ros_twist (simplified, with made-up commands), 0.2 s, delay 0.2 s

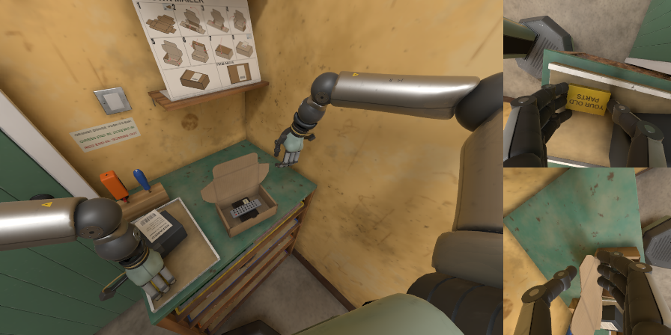R 618 -280 1049, 28 20 -94, -94 -12 -31, 30, tips 0 -25 145, 23 23 147, 0 23 147, -23 22 147. L 373 203 873, -3 -1 -100, 83 56 -3, 60, tips 0 39 145, 23 -36 146, 0 -38 147, -23 -30 146. Base. Head -16 41. Camera 136 -24 1466, 72 -21 -66, -28 -96 0

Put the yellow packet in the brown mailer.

right_twist: {linear: {x: 0.000, y: 0.000, z: 0.000}, angular: {x: 0.00, y: 0.00, z: 0.00}}
right_gripper: {position: 0.030}
right_thumb: {thumb_x: 0.000, thumb_y: 0.000, thumb_z: 0.000}
right_index: {index_x: 0.000, index_y: 0.000, index_z: 0.000}
right_middle: {middle_x: 0.000, middle_y: 0.000, middle_z: 0.000}
right_ring: {ring_x: 0.000, ring_y: 0.000, ring_z: 0.000}
left_twist: {linear: {x: 0.001, y: 0.000, z: 0.054}, angular: {x: 0.00, y: 0.00, z: 0.00}}
left_gripper: {position: 0.045}
left_thumb: {thumb_x: 0.000, thumb_y: 0.000, thumb_z: 0.000}
left_index: {index_x: 0.000, index_y: 0.000, index_z: 0.000}
left_middle: {middle_x: 0.000, middle_y: 0.000, middle_z: 0.000}
left_ring: {ring_x: 0.000, ring_y: 0.000, ring_z: 0.000}
cmd_vel: {linear: {x: 0.000, y: 0.000}, angular: {z: 0.00}}
head: {pan: 0.00, tilt: 0.00}
